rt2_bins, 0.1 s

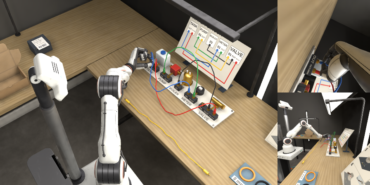R 684 520 75, 94 -26 -23, 28 96 7, 0, tips 22 54 155, 26 78 157, 9 64 89, -14 62 79, -32 59 72. Base. Camera -172 -608 1373, 36 55 -75, 81 -58 -3

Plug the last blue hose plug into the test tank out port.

0 128 128 128 128 128 128 255 127 124 130 127 132 130 128 128 128 128 128 128 128 128 128 128 128 128
